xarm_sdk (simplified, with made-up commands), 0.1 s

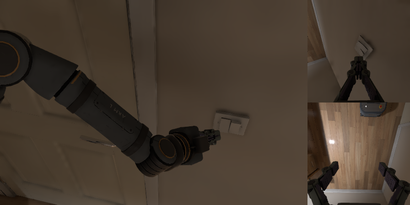R 640 -216 1141, 0 0 -100, 0 100 0, 106. L 561 561 1250, 46 65 -60, -33 76 56, 0. Camera 541 102 2038, -15 55 -82, 97 24 -2
right.set_servo_cartesian([640.5, -215.7, 1141.1, -179.9, -0.1, 180.0])
right.set_gripper_position(850)
left.set_servo_cartesian([560.7, 561.1, 1250.3, 136.8, 34.5, 175.8])
left.set_gripper_position(0)

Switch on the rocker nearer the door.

right.set_servo_cartesian([640.8, -215.6, 1141.0, -179.9, -0.1, 180.0])
left.set_servo_cartesian([572.6, 574.2, 1203.8, 136.9, 34.4, 175.7])
left.set_gripper_position(3)
